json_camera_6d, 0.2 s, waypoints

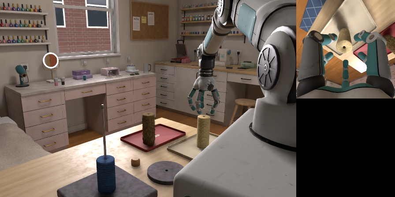R 254 45 1120, 0 97 25, -57 -20 80, 76, tips 0 -46 147, 44 -14 147, 27 37 147, -27 37 146, -44 -14 146. Camera 519, -1 -97 -25
{"arm": {"position": [0.254, 0.045, 1.120], "rotation": [-0.820, 0.144, -0.553, -0.572, -0.202, 0.795], "gripper": 0.076, "thumb": [0.000, -0.046, 0.147], "index": [0.044, -0.014, 0.147], "middle": [0.027, 0.037, 0.147], "ring": [-0.027, 0.037, 0.146], "little": [-0.044, -0.014, 0.146]}}

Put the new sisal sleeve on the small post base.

{"arm": {"position": [0.258, 0.058, 1.136], "rotation": [-0.825, 0.144, -0.546, -0.565, -0.207, 0.799], "gripper": 0.076, "thumb": [0.000, -0.046, 0.147], "index": [0.044, -0.014, 0.147], "middle": [0.027, 0.037, 0.146], "ring": [-0.027, 0.037, 0.146], "little": [-0.044, -0.014, 0.146]}}
